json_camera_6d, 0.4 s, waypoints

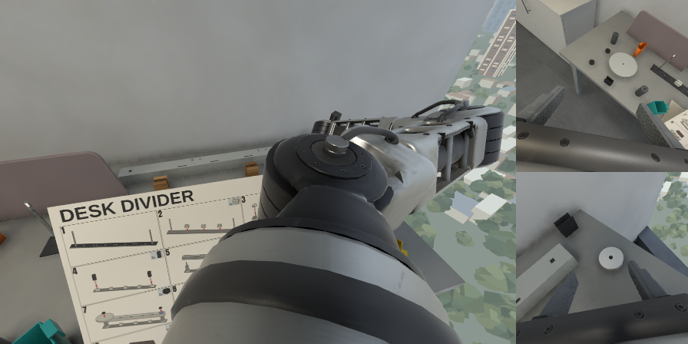R 231 -74 781, 28 12 95, 93 21 -30, 76. L -482 230 -93, -51 23 83, 71 -44 56, 110. Base. Head -75 38. Camera 1251, 0 -79 -62
{"right": {"position": [0.231, -0.074, 0.781], "rotation": [0.235, -0.971, 0.054, 0.930, 0.208, -0.304], "gripper": 0.076}, "left": {"position": [-0.482, 0.230, -0.093], "rotation": [-0.493, -0.868, -0.056, 0.707, -0.437, 0.557], "gripper": 0.110}, "base": [0.000, 0.000, 0.000], "head": [-1.309, 0.663]}

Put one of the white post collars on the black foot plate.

{"right": {"position": [0.252, -0.071, 0.801], "rotation": [0.318, -0.948, -0.033, 0.868, 0.304, -0.392], "gripper": 0.076}, "left": {"position": [-0.482, 0.231, -0.092], "rotation": [-0.493, -0.868, -0.056, 0.706, -0.437, 0.557], "gripper": 0.110}, "base": [0.000, 0.000, 0.000], "head": [-1.308, 0.663]}
